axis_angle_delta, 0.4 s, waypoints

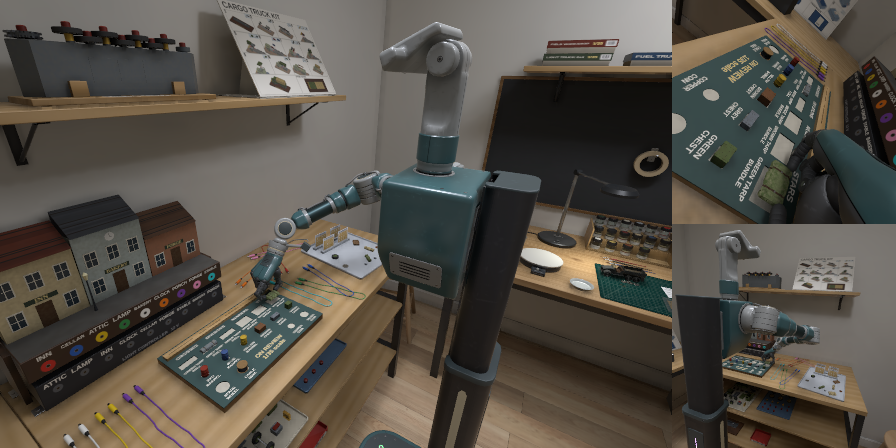R 518 9 32, 0 0 -100, 1 100 0, 24, tips 17 20 106, 17 73 107, 7 45 64, -10 42 57, -22 42 52. Base. Camera -118 651 680, 48 -78 -40, -85 -53 2

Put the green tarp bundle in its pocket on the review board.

position: 0.0 -0.2 -0.8; gripper: 0.9; thumb: -0.1 0.3 -0.1; index: 0.1 -0.4 -0.1; middle: 0.0 0.0 0.0; ring: 0.0 0.0 0.0; little: 0.1 -0.1 0.1
base: 0.0 0.0 0.0
